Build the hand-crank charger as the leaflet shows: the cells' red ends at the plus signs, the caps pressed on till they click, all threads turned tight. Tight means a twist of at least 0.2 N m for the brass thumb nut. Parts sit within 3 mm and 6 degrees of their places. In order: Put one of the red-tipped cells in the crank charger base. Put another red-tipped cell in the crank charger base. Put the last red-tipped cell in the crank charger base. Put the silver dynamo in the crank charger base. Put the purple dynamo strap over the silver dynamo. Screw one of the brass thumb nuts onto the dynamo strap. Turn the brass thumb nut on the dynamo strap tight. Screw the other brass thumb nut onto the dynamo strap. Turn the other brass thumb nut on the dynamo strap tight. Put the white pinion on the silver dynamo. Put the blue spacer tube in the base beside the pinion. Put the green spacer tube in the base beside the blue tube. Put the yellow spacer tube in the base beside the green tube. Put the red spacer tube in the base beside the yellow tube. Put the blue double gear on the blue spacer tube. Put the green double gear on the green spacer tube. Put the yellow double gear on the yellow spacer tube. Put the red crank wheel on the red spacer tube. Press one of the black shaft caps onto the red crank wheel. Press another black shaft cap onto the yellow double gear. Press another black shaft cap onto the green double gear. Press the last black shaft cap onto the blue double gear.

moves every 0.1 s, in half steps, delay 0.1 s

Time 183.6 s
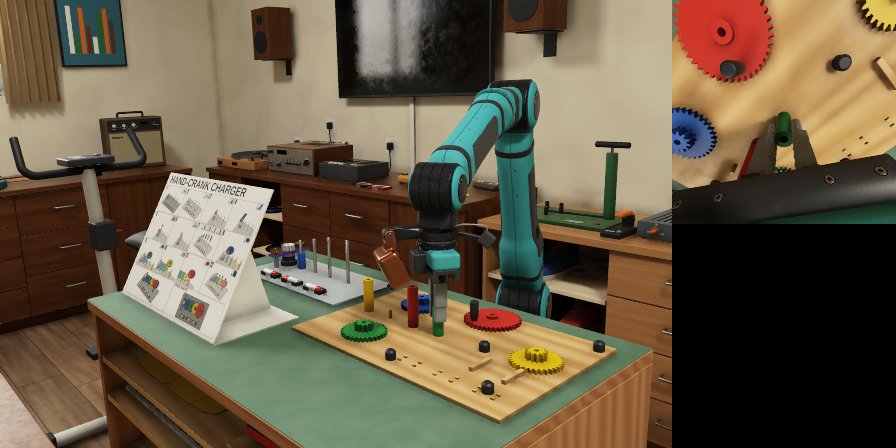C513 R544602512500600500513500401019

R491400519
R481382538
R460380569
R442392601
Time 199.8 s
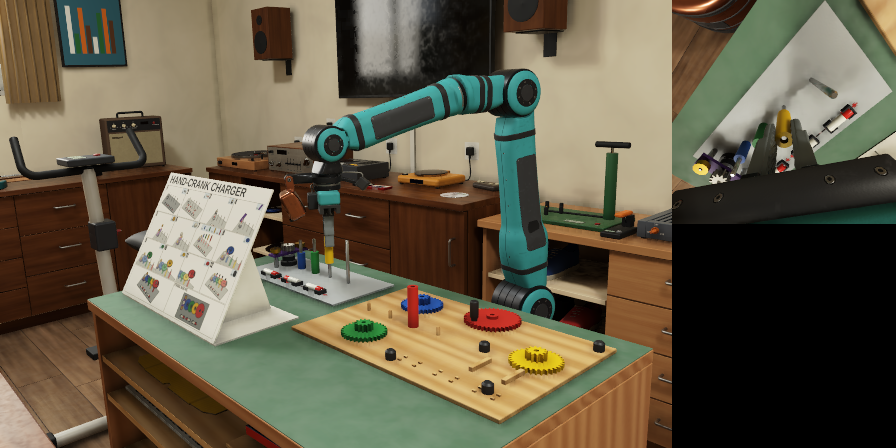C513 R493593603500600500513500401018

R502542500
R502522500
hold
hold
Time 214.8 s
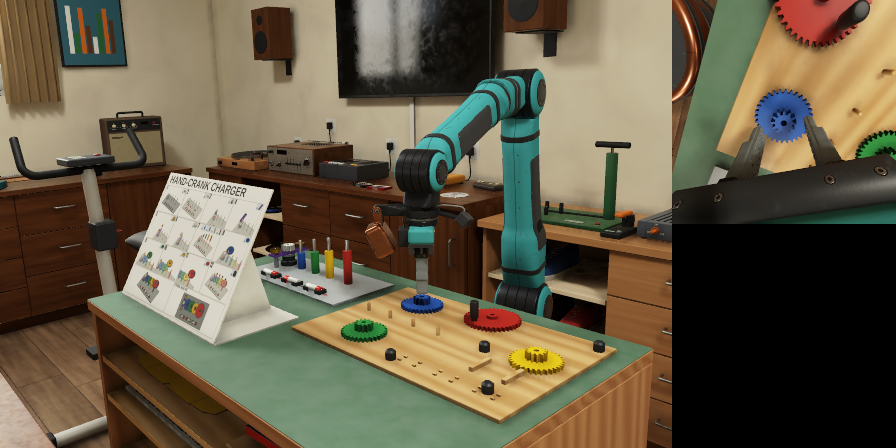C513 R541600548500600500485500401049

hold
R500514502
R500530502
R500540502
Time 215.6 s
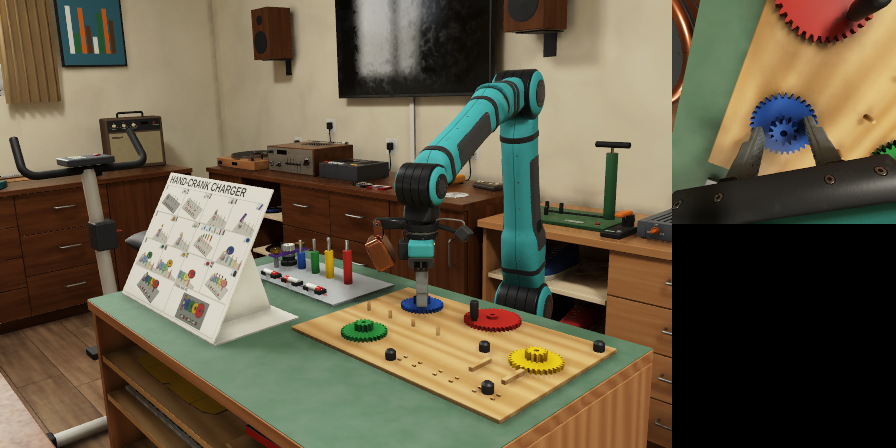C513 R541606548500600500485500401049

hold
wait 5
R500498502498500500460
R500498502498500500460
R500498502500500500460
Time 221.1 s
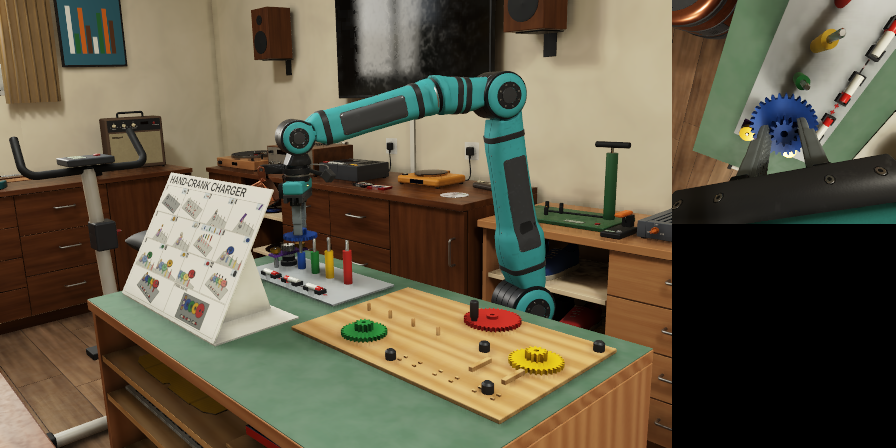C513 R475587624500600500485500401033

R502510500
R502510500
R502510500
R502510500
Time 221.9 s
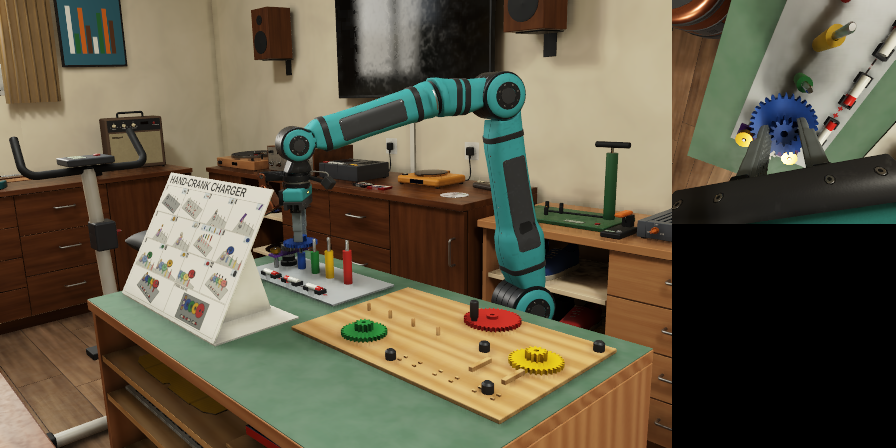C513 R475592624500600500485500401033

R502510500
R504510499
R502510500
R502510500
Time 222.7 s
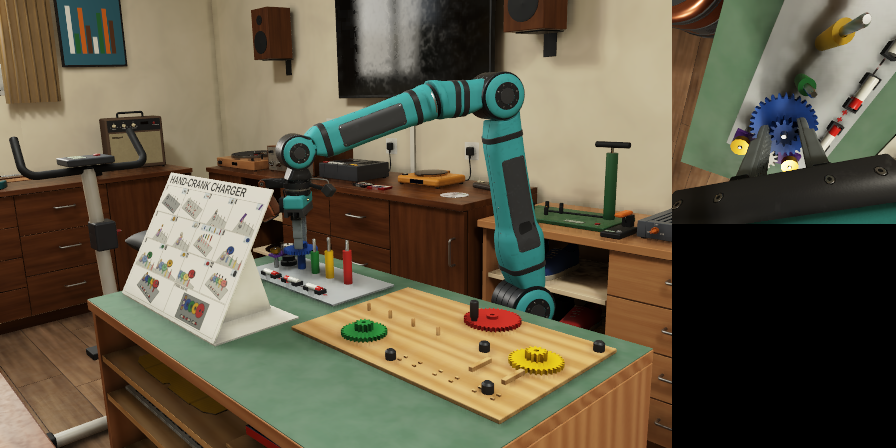C513 R475596624500600500485500401033

hold
hold
R502500500500498500510
hold
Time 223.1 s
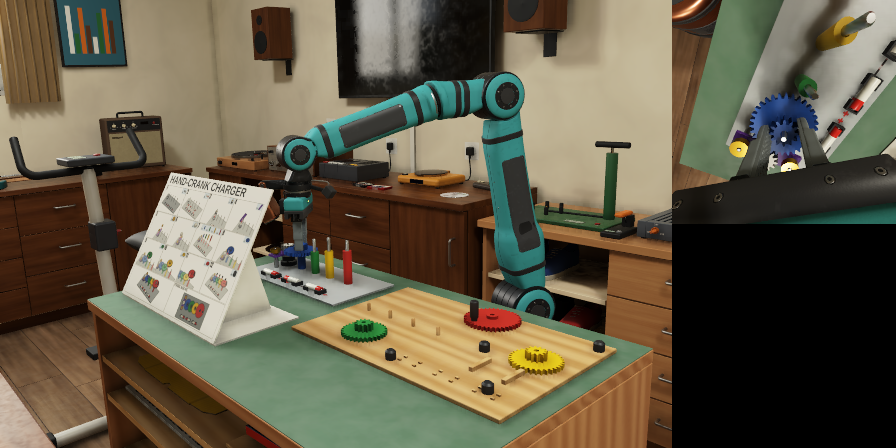C513 R475596624500600500485500401038

hold
hold
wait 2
R502468500
R505440493
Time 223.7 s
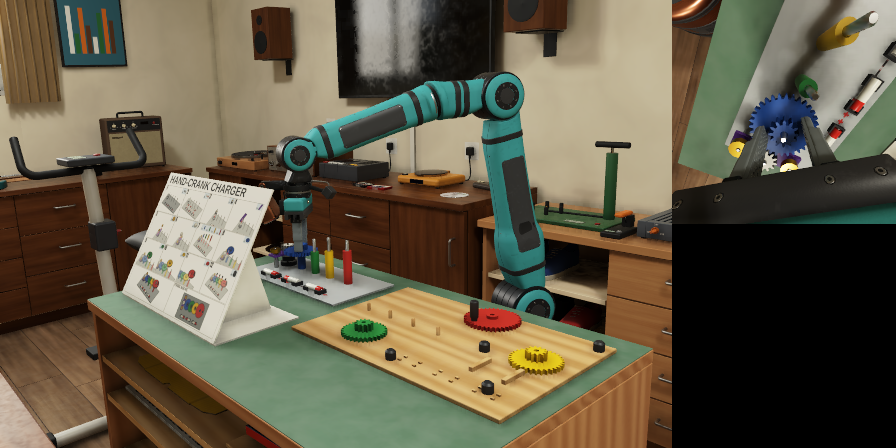C513 R475596623500600500486500401043

R516418459500498500500
R531420419500496500500
R544440374500492500500
R553464345500490500503
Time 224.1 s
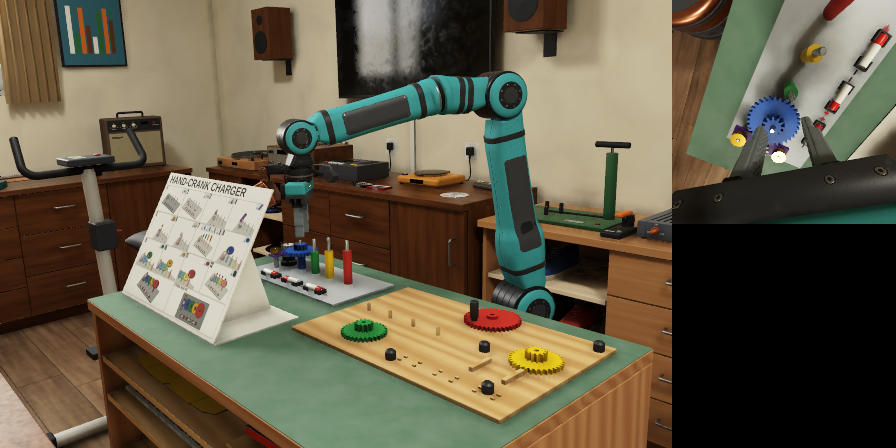C513 R478584613500600500487500401043

R559492331500488500500
R559512326500488500500
R562524325498490500500
R561528327498490500500
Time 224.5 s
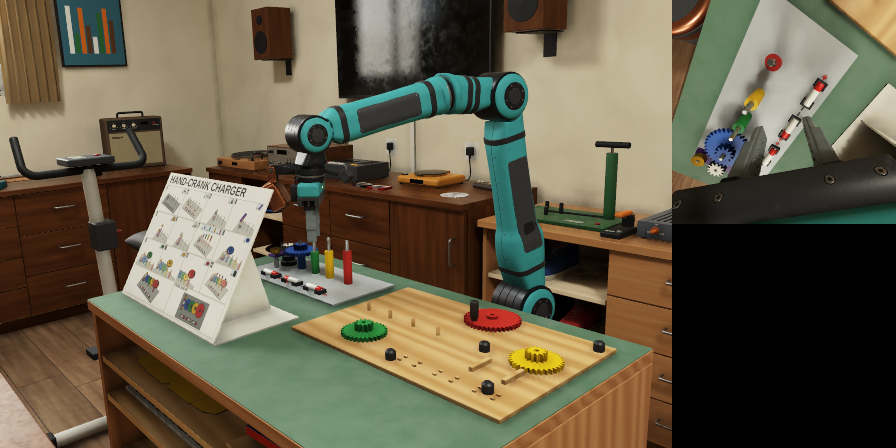C513 R487584586500600501494501400046

R561528326498490500500
R560530327498488498503
R560530326498490498500
R561530327498490500500
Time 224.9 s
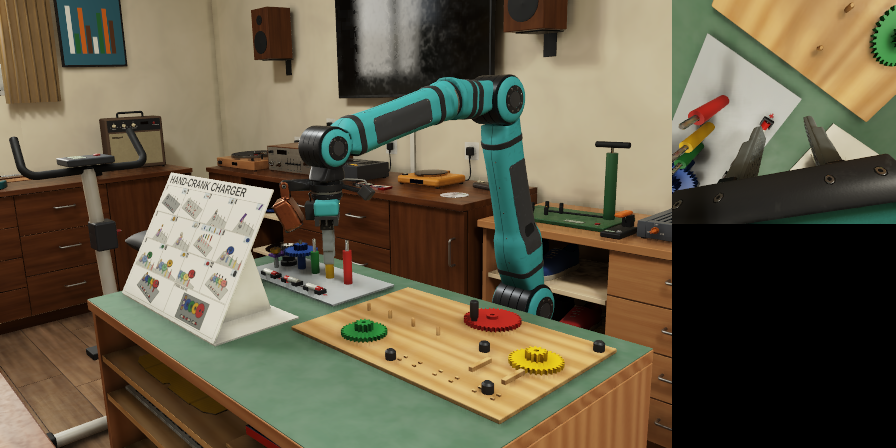C513 R497589557500600501500501400049

R560530326498490500500
R560530329498488500500
R554528343498490500500
R548526366498492500500
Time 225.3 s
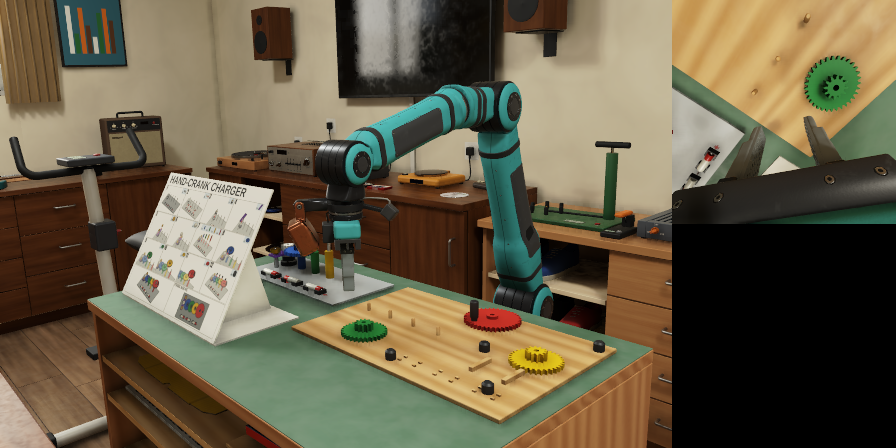C513 R507594529500600501506501400049

R534528406498494500500
R520530441
R508524475
hold
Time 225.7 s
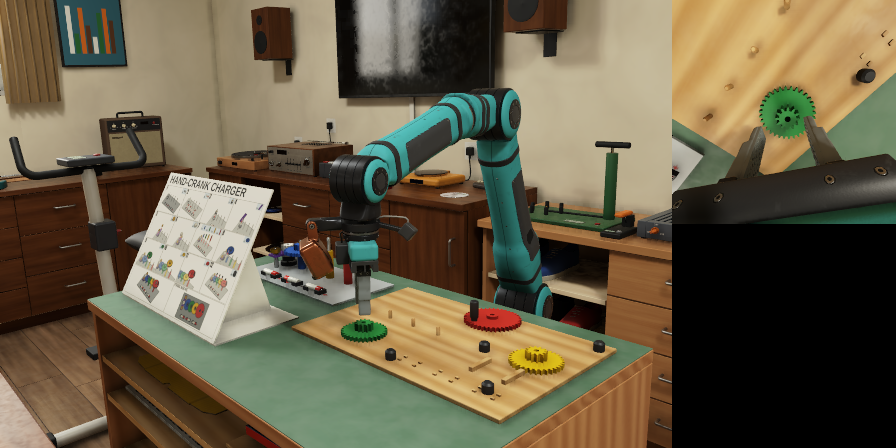C513 R511599516500600500509500400049

hold
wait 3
R500498502
R498498504
hold
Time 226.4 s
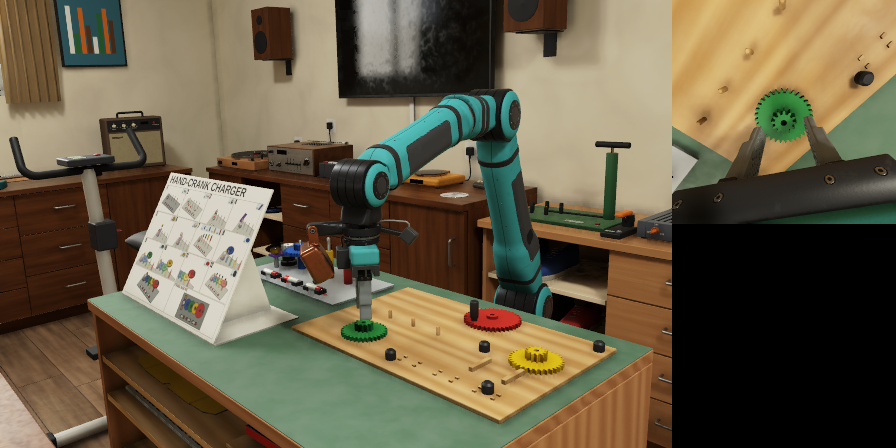C513 R511600516500600500509500400049

hold
hold
hold
R502514502
R502530502
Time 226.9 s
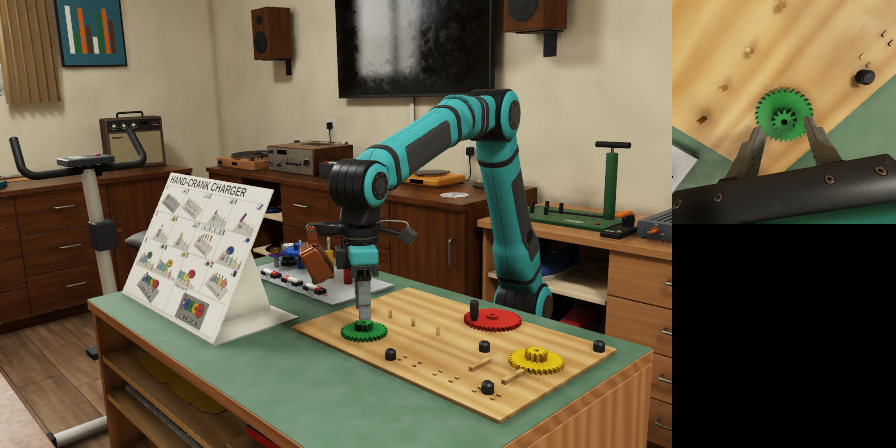C513 R511600516500600500509500400049

R502538502
R500534502
R500520502
hold
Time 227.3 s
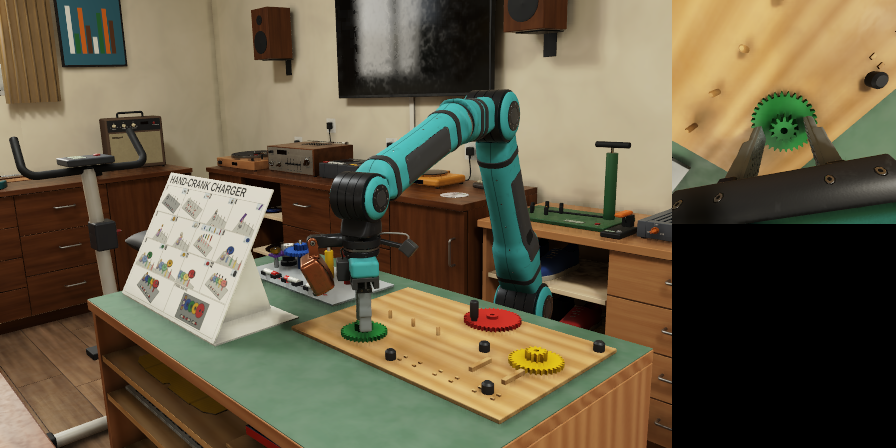C513 R511606516500600500509500400049

hold
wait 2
R500496504500500500460
R500496504500500500460
R500496502500500500460
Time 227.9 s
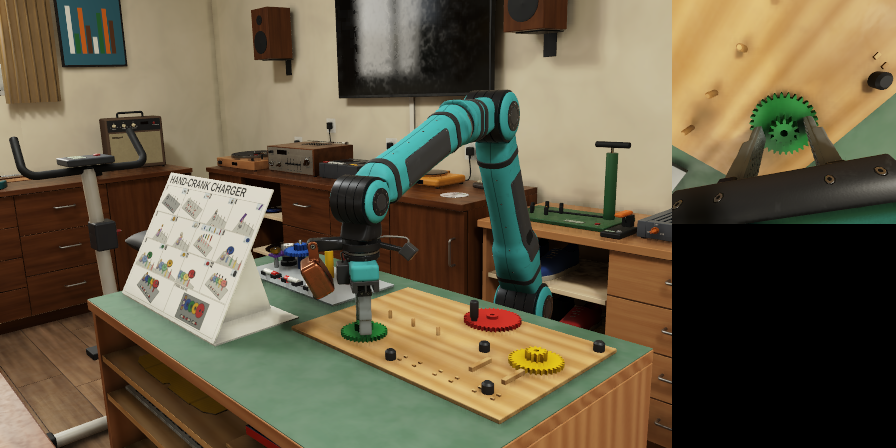C513 R511607516500600500509500400034

R502498502500500500490
R502498502500500500490
R502496502500500500490
hold
R500496502
hold
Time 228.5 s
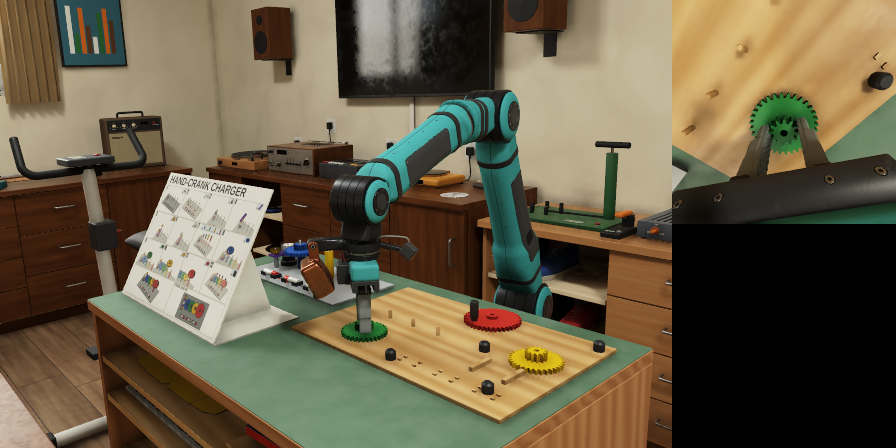C513 R511606516500600500509500400033

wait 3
R496478518
R493456538
R488430573500502500500
R481414605
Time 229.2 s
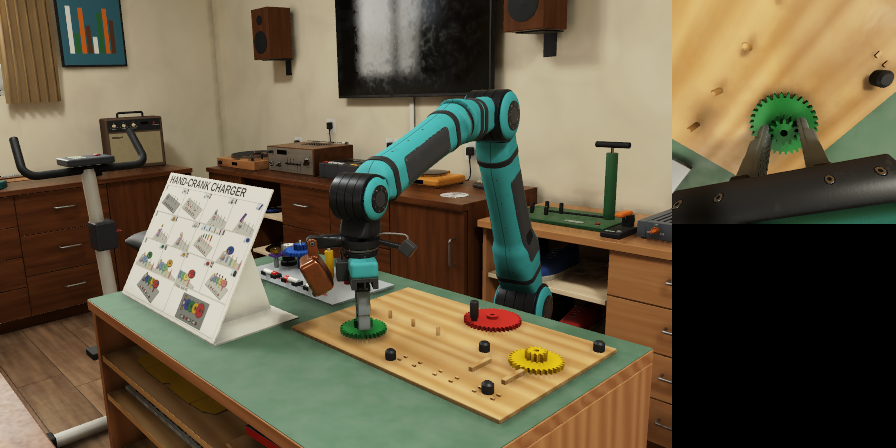C513 R510603519500600500509500400033

R477410633500504500500
R472412646
R468420654
R463424656500502500500
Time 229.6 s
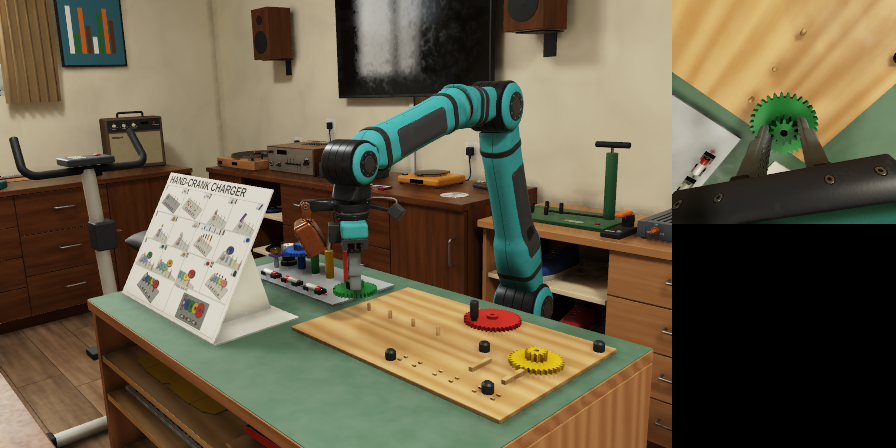C513 R506589540500600500507500400033

R457428657
R454428657502504502500
R450430657502504502500
R451434657
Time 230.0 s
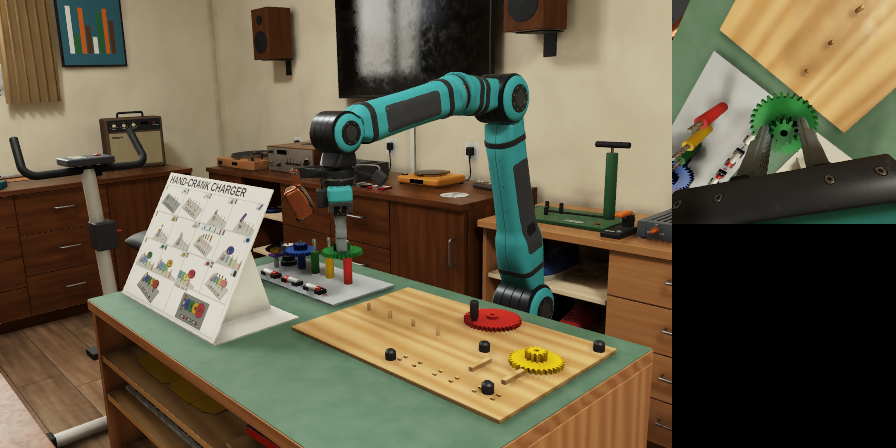C513 R499578565500600500505500400033

R450452660502504500500
R449474664
R447494666502504500500
R448508660
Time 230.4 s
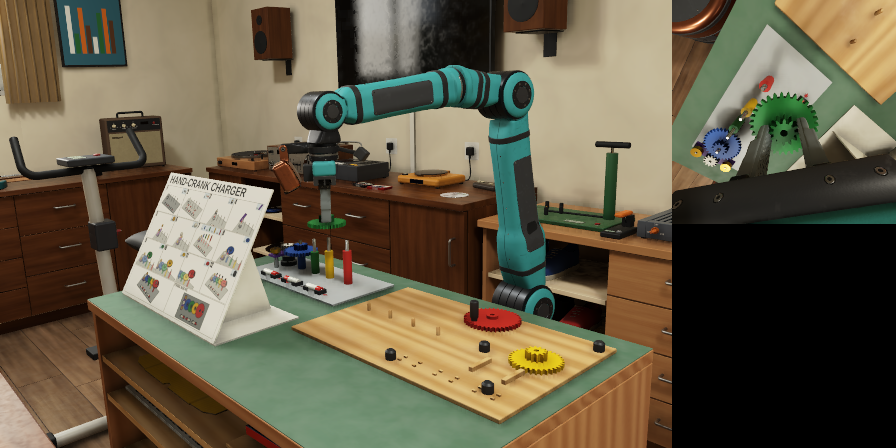C513 R491571591500600500503500400033

R460534631
R472560593
R483570552
R491560524
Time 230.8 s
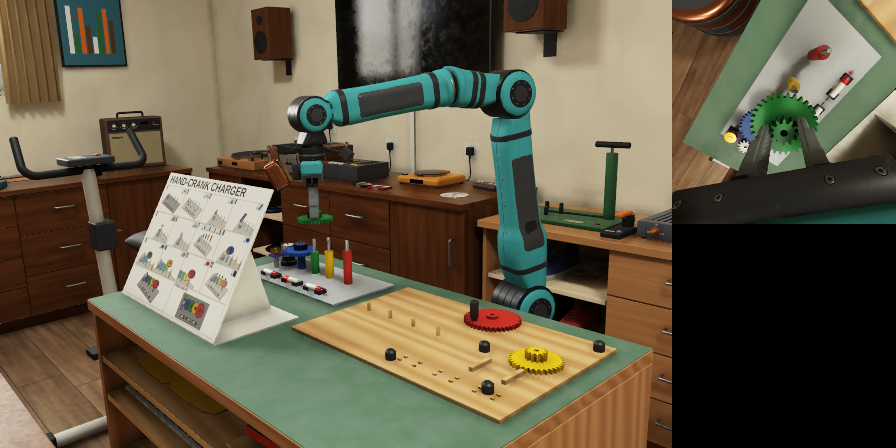C513 R484577611500600500502500400033

R498536508
hold
hold
hold
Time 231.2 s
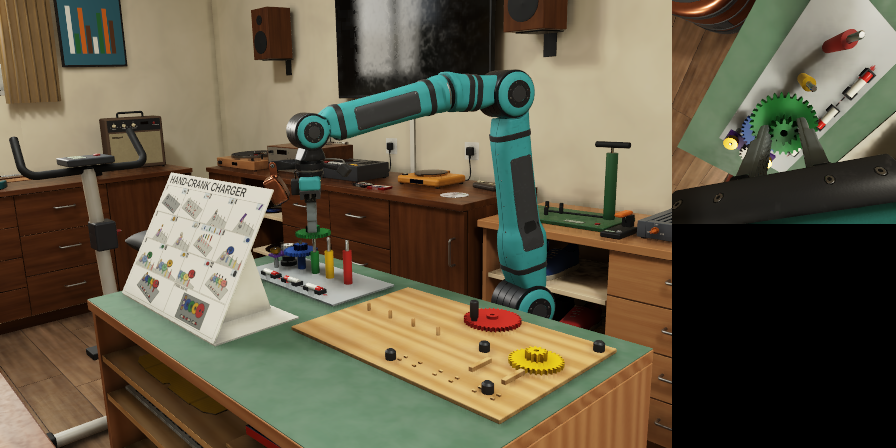C513 R484583613500600500502500400033

hold
hold
hold
R504496498
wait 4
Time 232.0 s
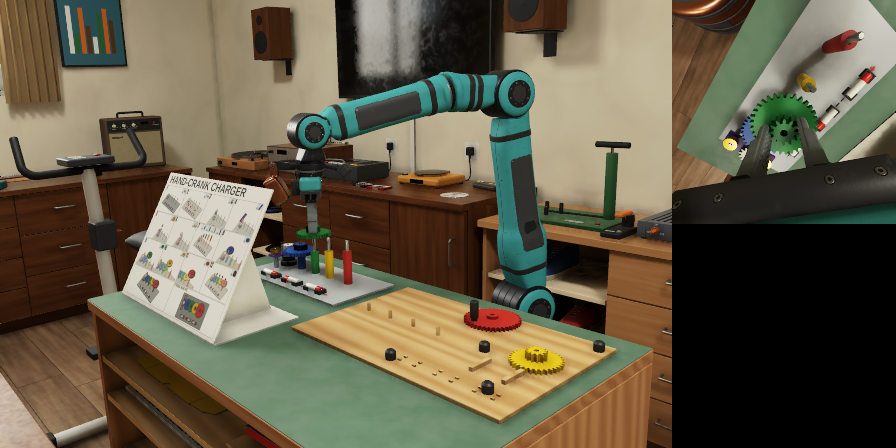C513 R484583613500600500502501400033

R502498500498502500500
R504500500
R504502500
R504506500
R502508500
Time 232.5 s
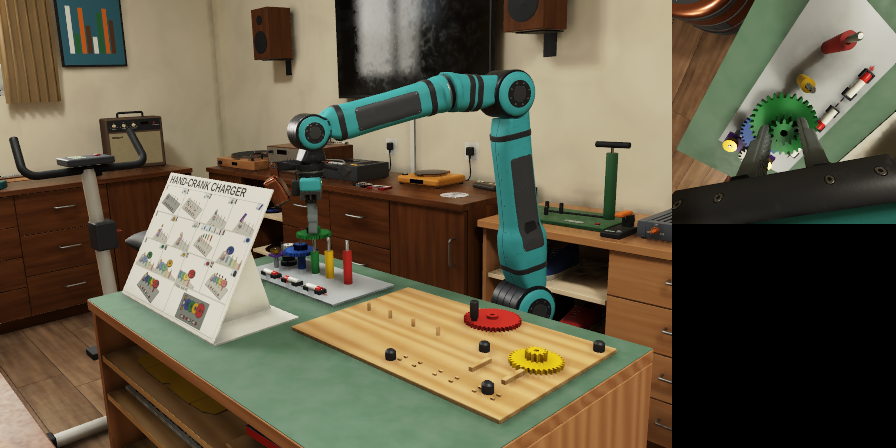C513 R484584613500600500501500400033

R502510500500500502500
R502510500
R502510500
R502510500
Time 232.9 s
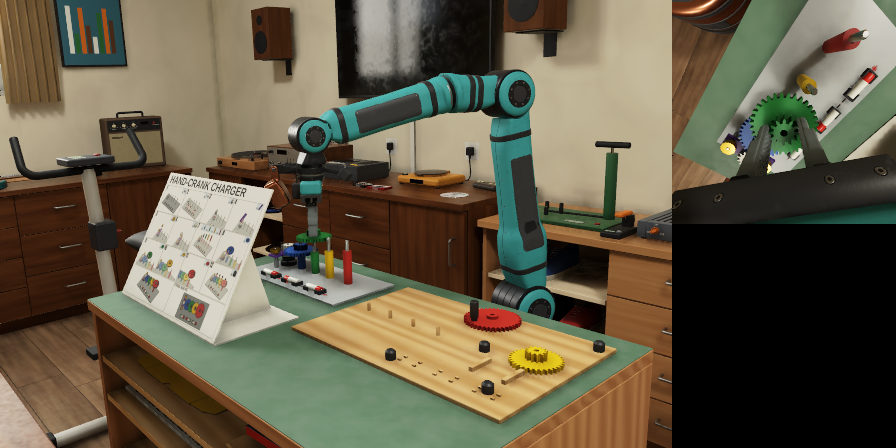C513 R484586613499600500501500400033

R502512500
R502512500
R502512500
R502510500
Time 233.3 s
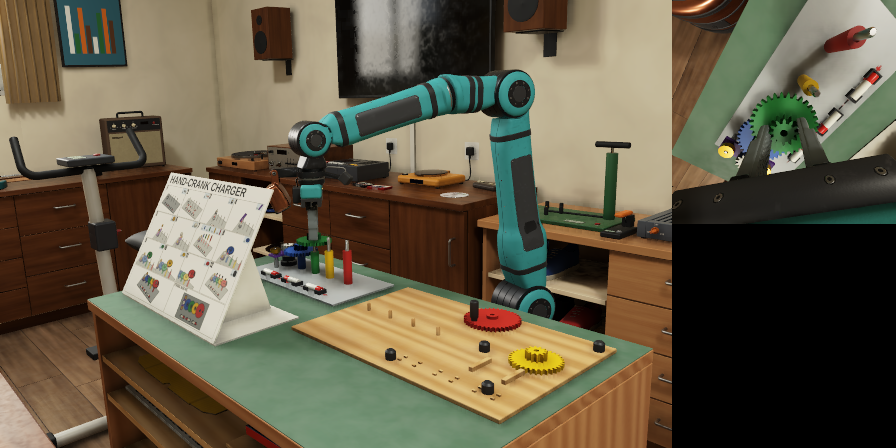C513 R484588613499600500501500400033

R502510500
R502510500
R502512500
R502512500
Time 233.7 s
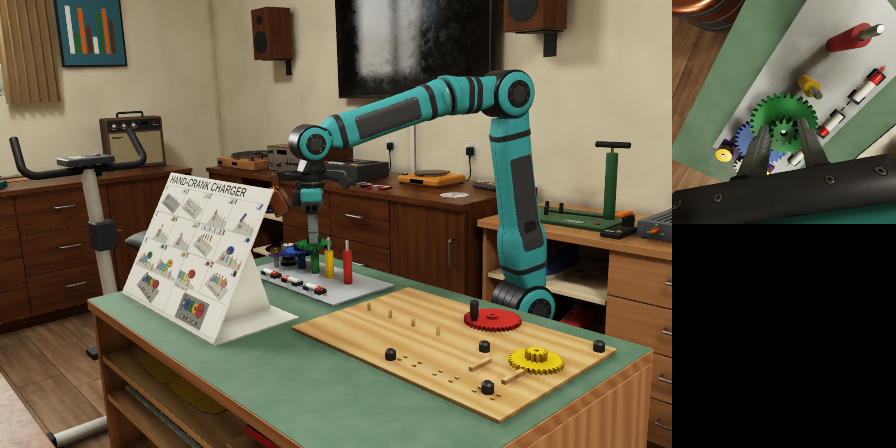C513 R484590613499600500501500400033

R502512500
R502510500
R502510500
R502508500
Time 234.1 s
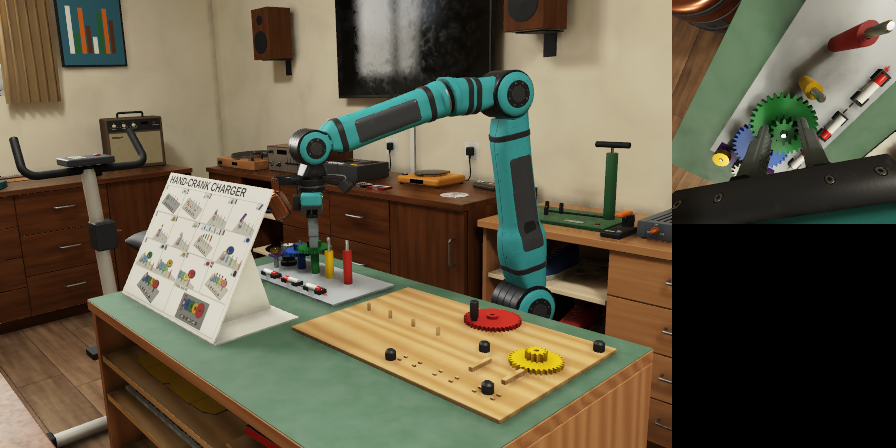C513 R484593613499600500501500400033

hold
hold
hold
R502498500500500500510
hold
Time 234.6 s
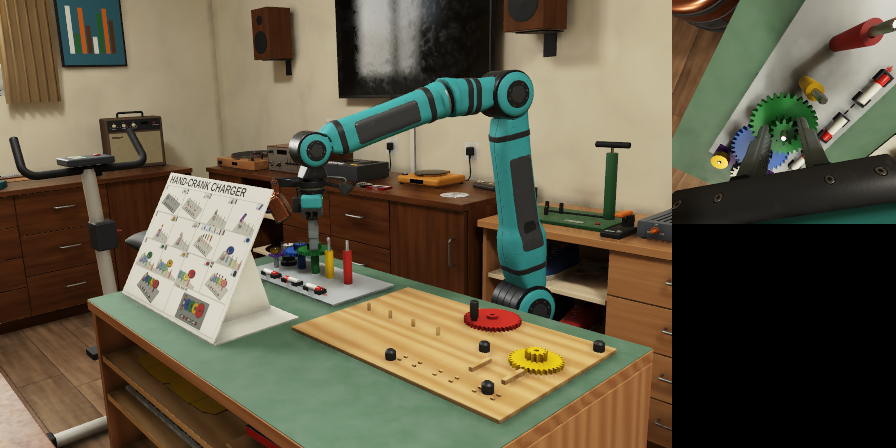C513 R484593613499600500501500400033

hold
hold
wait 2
R502472500
R506446496
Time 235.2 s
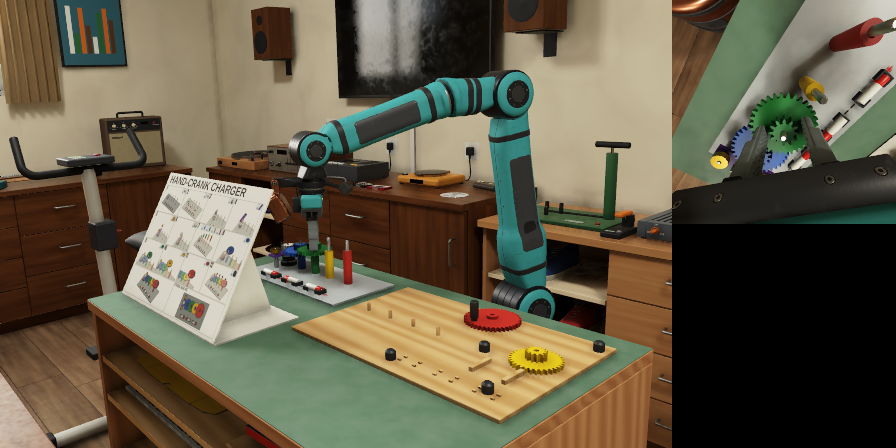C513 R484593613499600500501500400043

R524424470
R547420437
R571434401500498500500
R588452377
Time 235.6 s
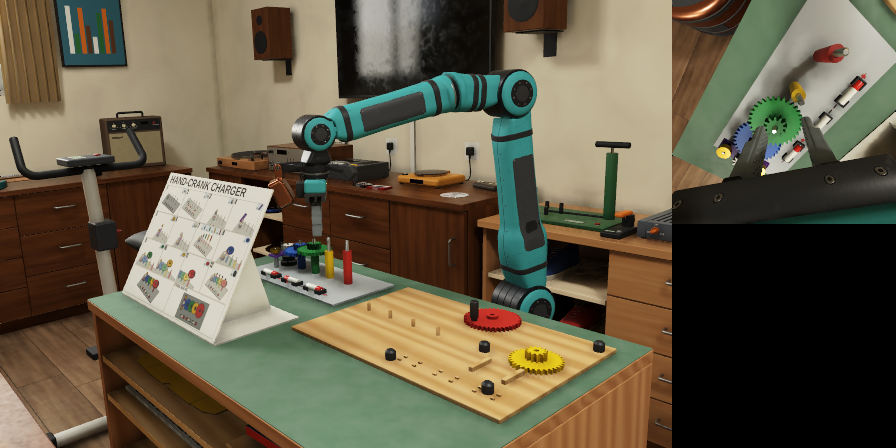C513 R489581605499600500502500400043

R598470366
R603484358500498500503
R603498358
R604510357
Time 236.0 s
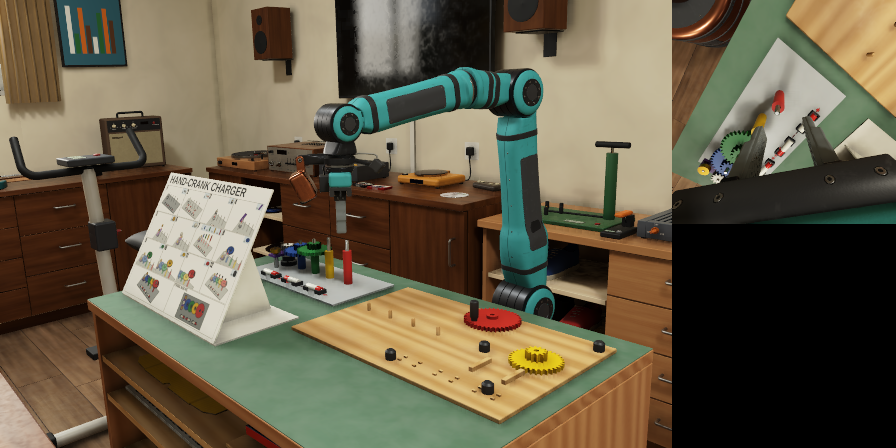C513 R505578583499600500503501400046

R602518359498498498500
R602524357
R602526359498498498500
R603526358
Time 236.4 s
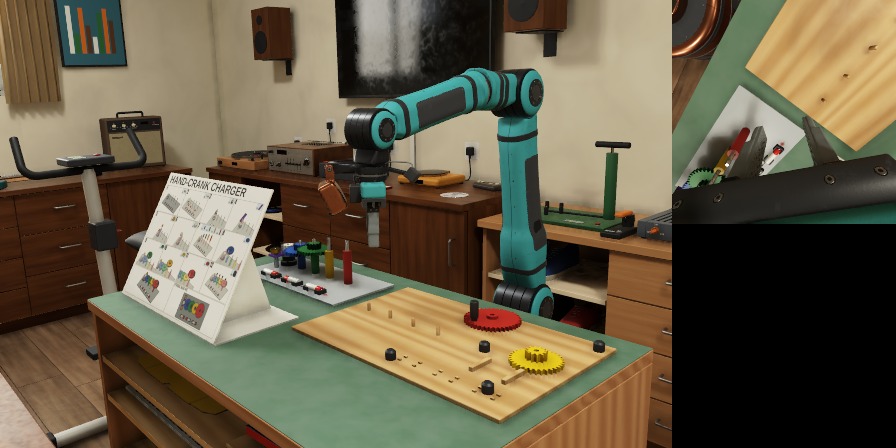C513 R522581559499600500504500400046

R601526360
R602528358498498498503
R602528360
R602526358
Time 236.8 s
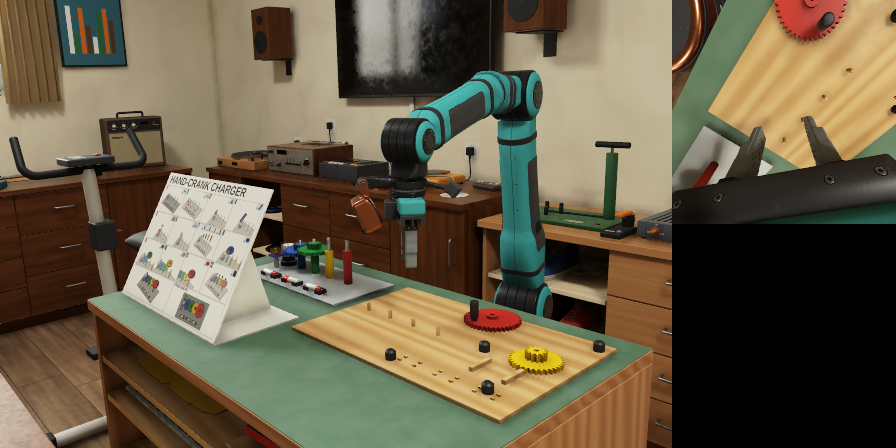C513 R538586536499600500505500400049

R601526359498498500500
R601528359
R601528359
R600526359500498498500
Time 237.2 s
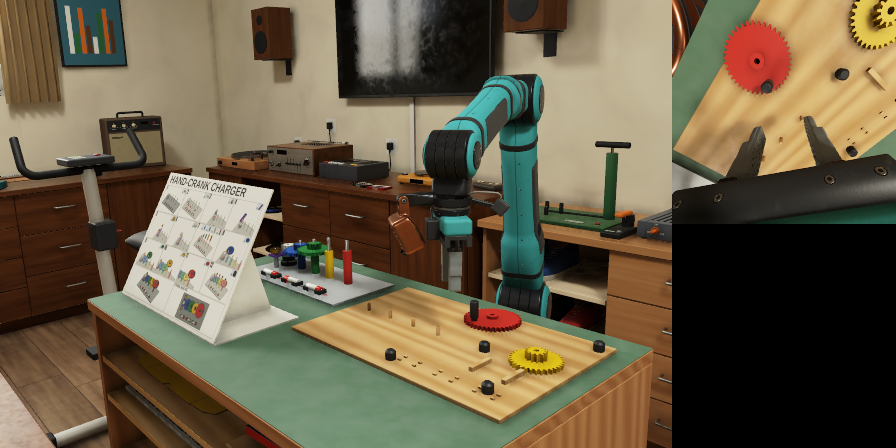C513 R555590513499600500506500400049

R600526361
R598526363
R588524377498498500500
R575524395
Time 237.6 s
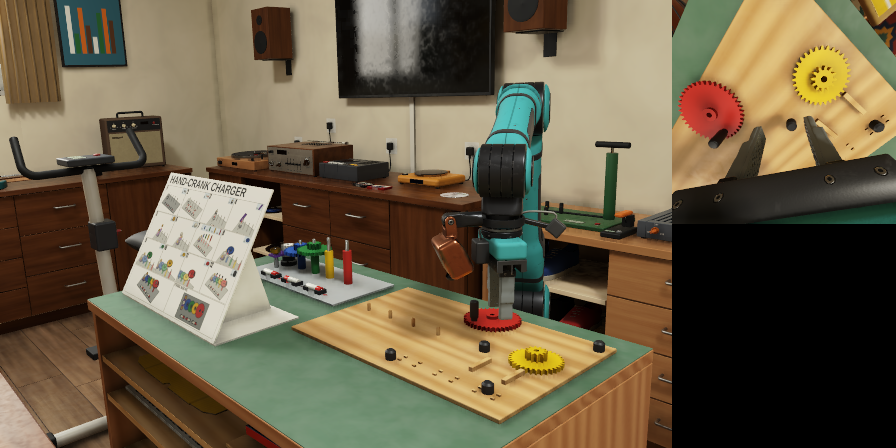C513 R571594490499600501507501400049

R553526427
R533528456
R515522481498500498500
hold
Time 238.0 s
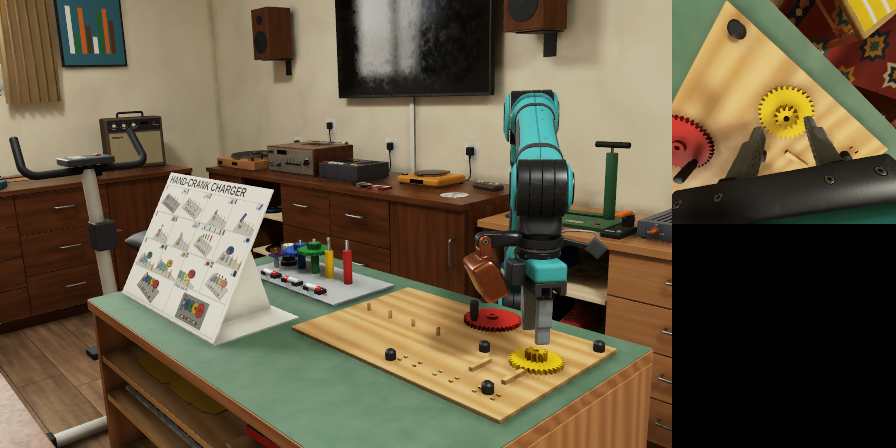C513 R578599480499600500507500400049

hold
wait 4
R498496504
hold
hold
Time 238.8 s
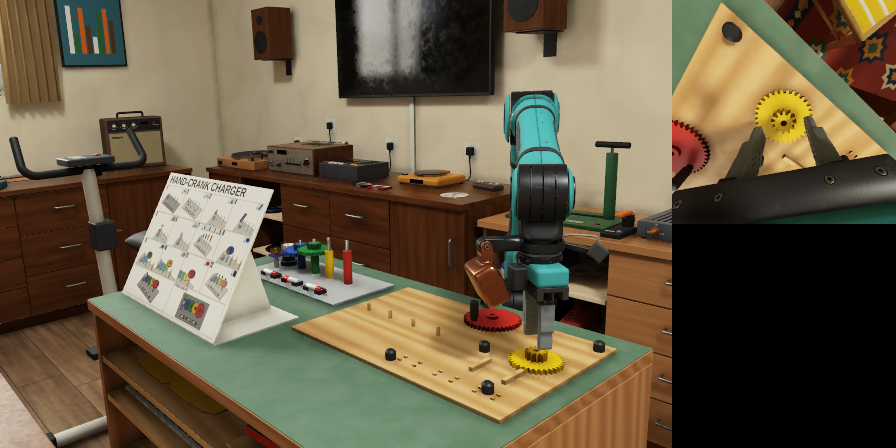C513 R578600480500600500507500400049

hold
hold
R502512504
R502528504
R502538502
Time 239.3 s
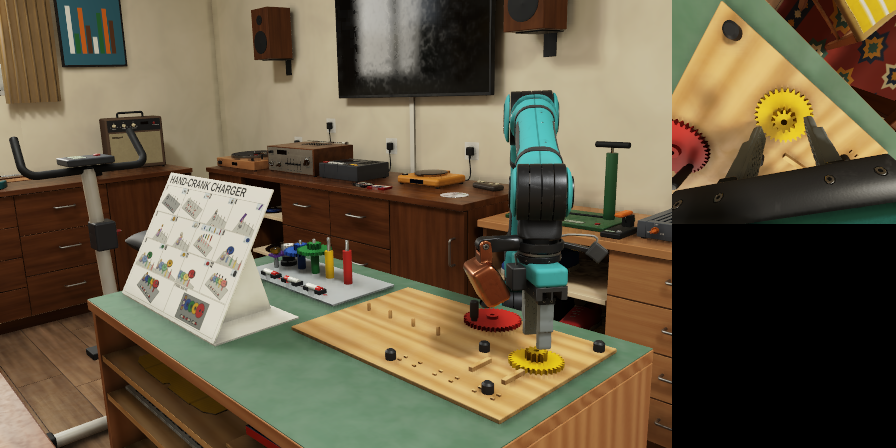C513 R578601480500600500507500400049

R500534502
R500522502
hold
hold
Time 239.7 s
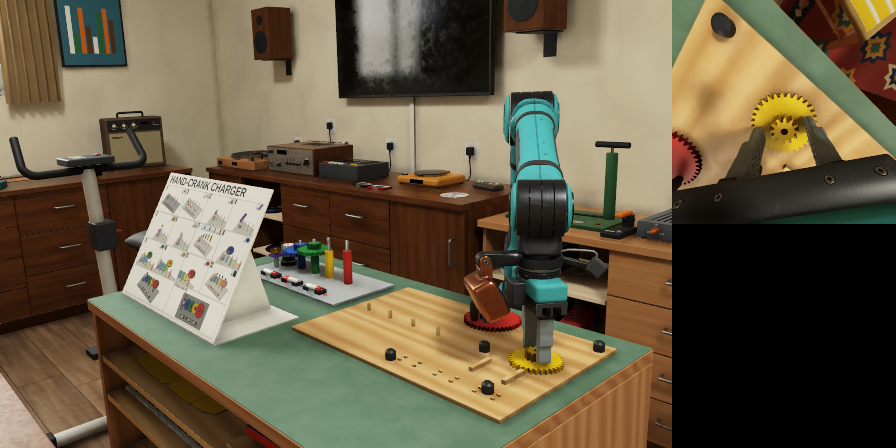C513 R578606480500600500507500400049

hold
hold
R500496502500500500460
R500496502500500500460
R500496502500500500460
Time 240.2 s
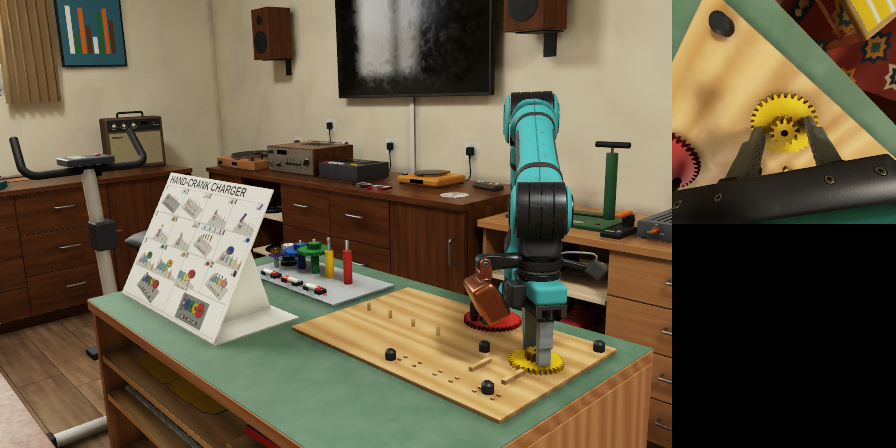C513 R577606480500600500507500400033

R500496502500500500467
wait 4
R495472512
R484448527500498500500
R457432563500496500500
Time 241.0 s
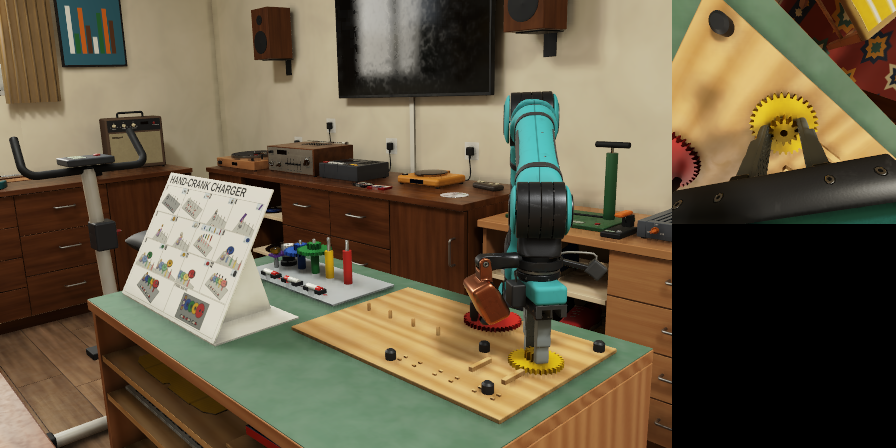C513 R577605481500600500507500400033

R432432601500494500500
R411440629500492500500
R403448646500490500500
R401454649500490500500
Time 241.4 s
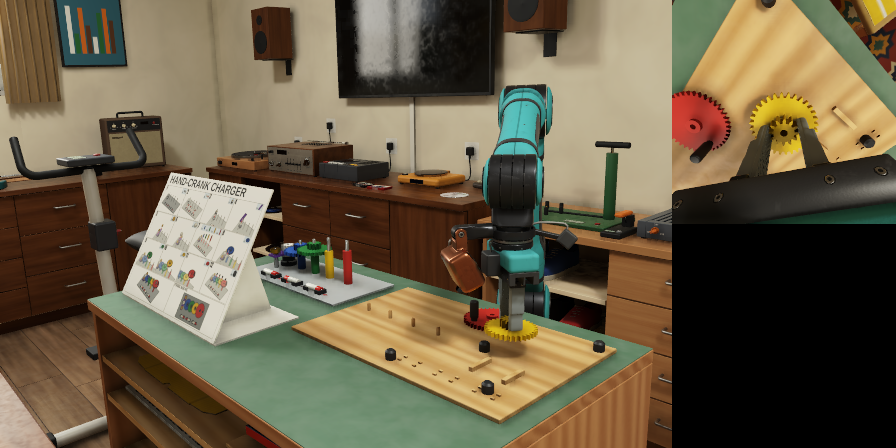C513 R566595496501600500511500401033

R398458651500490502500
R397462652502490502500
R397466653502490502500
R397468654502490500500
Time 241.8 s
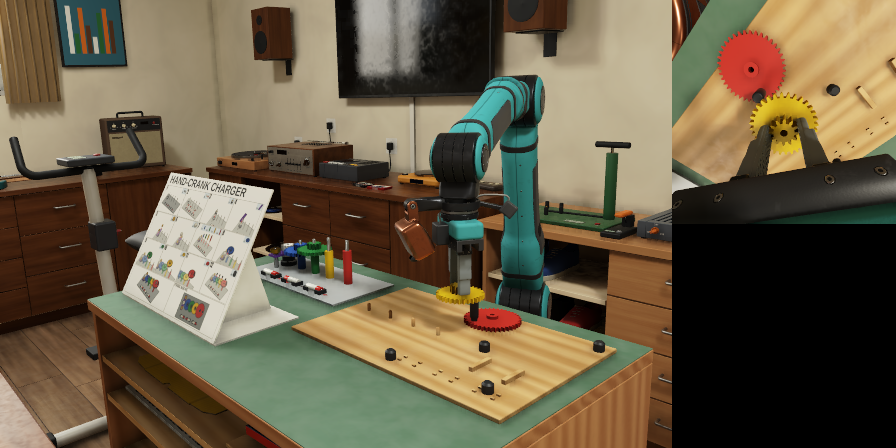C513 R550588521500600500516500401033

R396468653500490500500
R396468653500490502500
R396468652502490502500
R397468654502490502500
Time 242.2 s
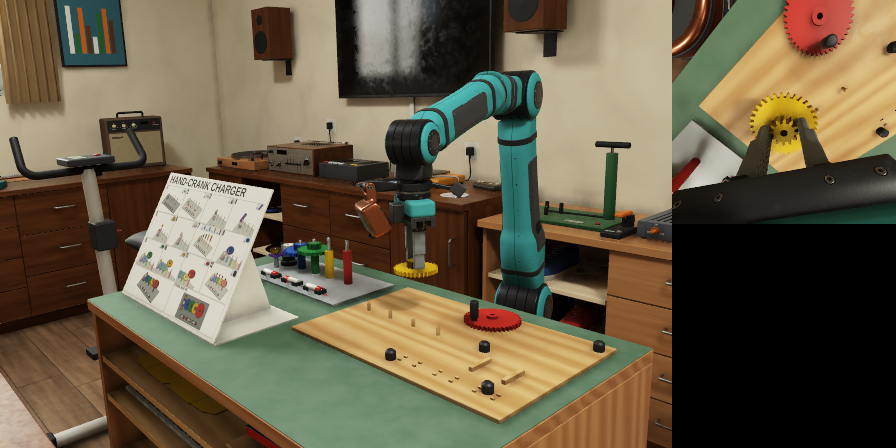C513 R533584545501600499522499402033

R396468655502490500500
R396470654502490500500
R396472653501490502500
R396478652501490502500
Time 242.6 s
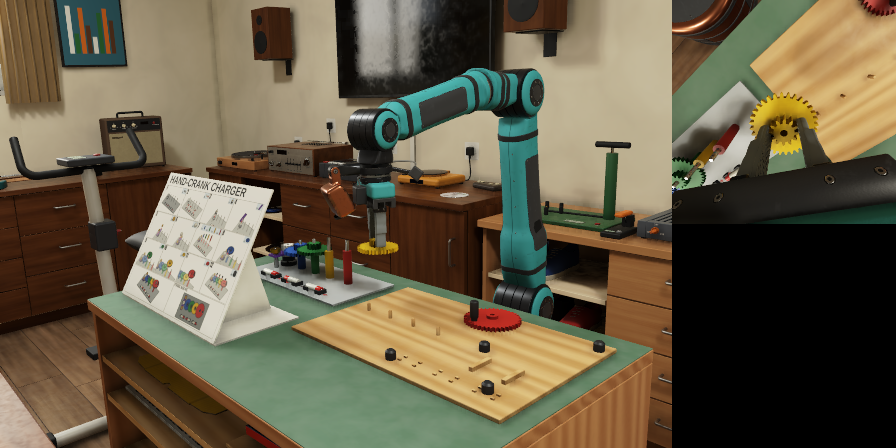C513 R516579570501600499527499404033

R397486651501490502500
R405492640502492501500
R417496620502492501500
R441508588
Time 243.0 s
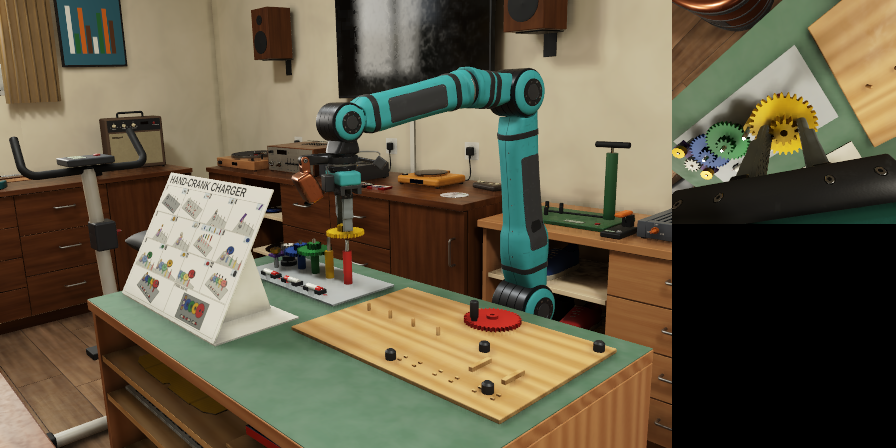C513 R499577594500600499532499405033

R462518555
R482518527
hold
hold
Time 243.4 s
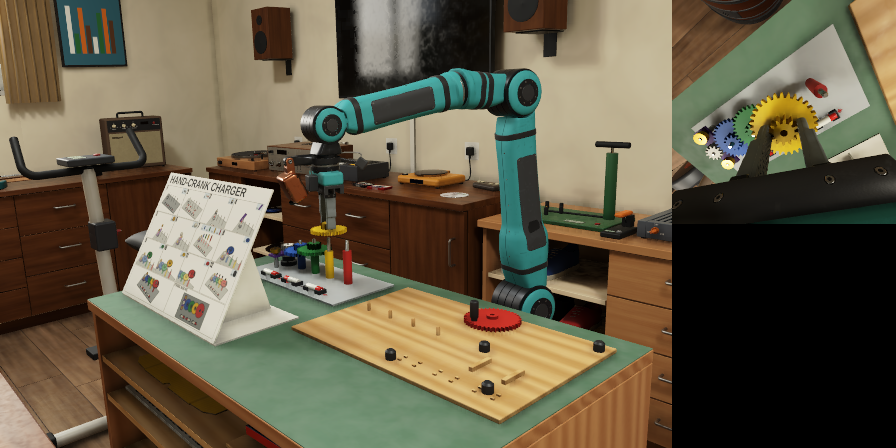C513 R493580603500600500534500406033

hold
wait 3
R503498497
hold
hold
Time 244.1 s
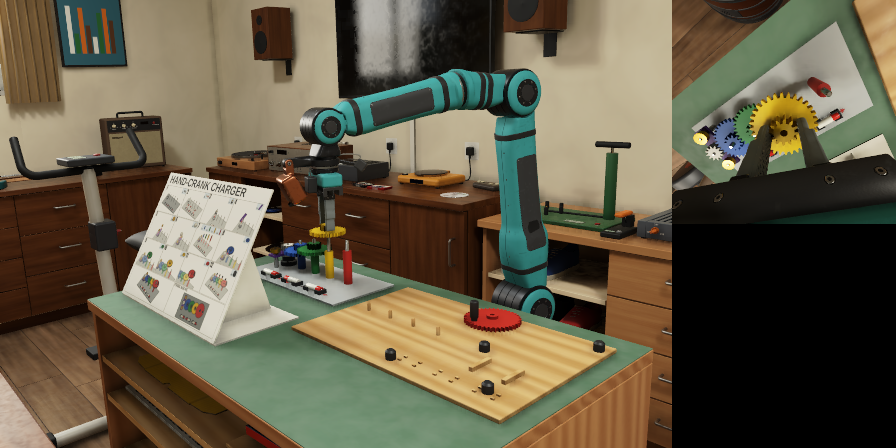C513 R493580603500600500534500406033

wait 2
R504498501
R504500501497498501500
R504502501
R502506501
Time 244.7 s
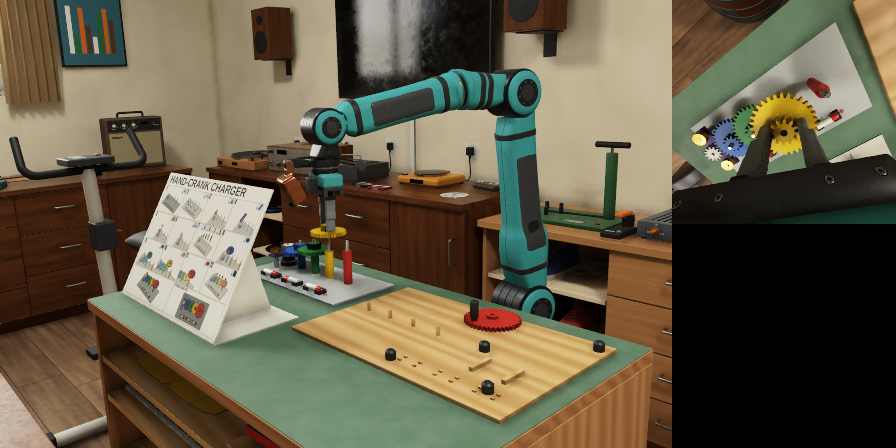C513 R493580603500600499535500406033

R502508501
R502510501
R502510501
R502510501
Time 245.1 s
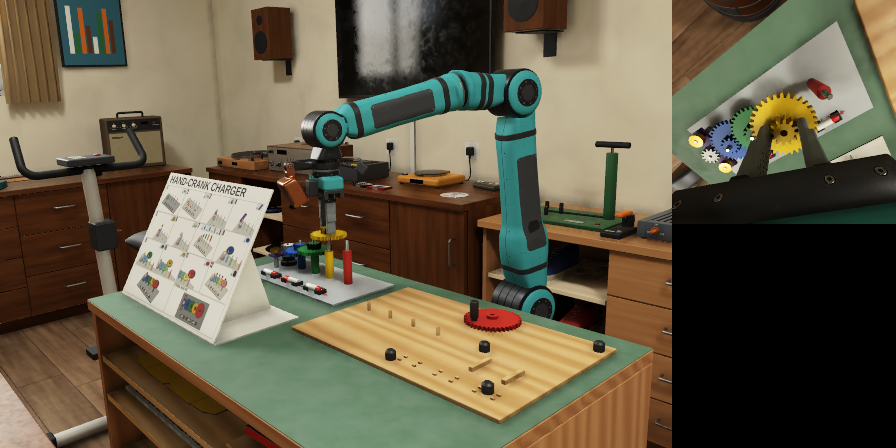C513 R493582603500600499535499406033

R502512501
R502512501
R502512501
R502510501
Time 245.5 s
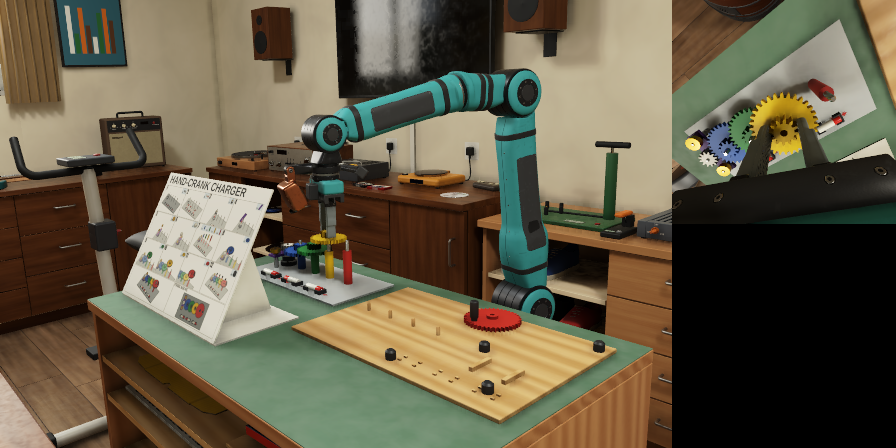C513 R493584603500600499535499406033

R502510501
R502512501
R502512501
R502512501
